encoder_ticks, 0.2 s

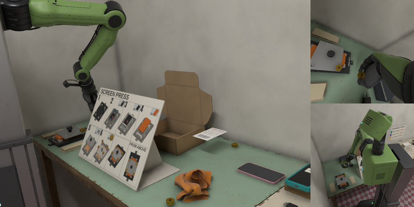R joints -60 84 124 -48 91, 269 -413 132, -15 -13 -98, 96 -25 -11, 16, tips 14 32 124, 23 64 125, 5 63 125, -10 43 55. Torso joints 809. Base. Camera -1203 -153 528, 90 -35 -26, -39 -92 -10
1366,3006,3453,1500,3084,16,14,32,124,23,64,125,5,63,125,-10,43,55,809,0,0,2048

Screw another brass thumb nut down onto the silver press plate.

1368,3003,3454,1498,3080,2,16,51,118,22,53,121,5,55,122,-10,43,55,809,-4,0,2069
